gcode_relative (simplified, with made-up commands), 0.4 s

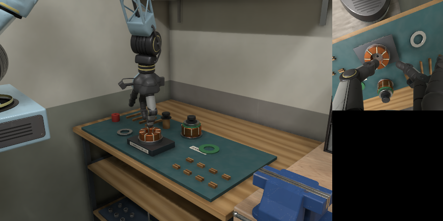R 575 46 116, 1 8 -100, 33 94 8, 44, tips 0 -35 176, 30 125 157, 0 33 178, -30 122 159. Camera -25 -826 497, 59 74 -32, 78 -63 -3

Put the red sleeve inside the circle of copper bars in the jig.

G91 G1 X7.6 Y71.6 Z1.0 A-0.4 B0.3 C22.3 S44.4
M100 (ring) 0.0 1.2 -1.2
